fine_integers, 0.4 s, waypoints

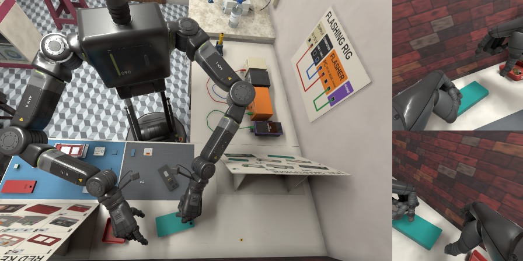R 641 -116 93, 42 31 -85, 89 2 45, 57, tips 15 -2 124, 15 95 125, 6 44 74, -10 41 66, -22 39 60. L 637 14 52, 17 -46 -87, -91 27 -32, 0, tips 21 -44 80, 17 -48 125, 6 -43 74, -10 -41 67, -22 -38 60. Base. Camera 632 17 825, -38 21 -90, 31 95 9
64104,-11635,9311,19672,21700,8103,5663,1524,-211,12444,1491,9510,12521,631,4395,7372,-1020,4066,6621,-2159,3873,5957,63708,1393,5238,16730,-23968,7431,0,2127,-4434,8029,1711,-4820,12463,631,-4331,7410,-1038,-4053,6664,-2216,-3824,5993,0,0,0

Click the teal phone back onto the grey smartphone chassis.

64024,-11513,9335,19669,21690,8098,5759,1554,-214,12445,1486,9495,12522,632,4406,7337,-1024,4073,6627,-2133,3871,5962,57569,6721,8927,18039,-24414,8398,0,2195,-4493,8102,1684,-4885,12510,630,-4330,7401,-1039,-4031,6718,-2208,-3825,5984,-23,17,-1
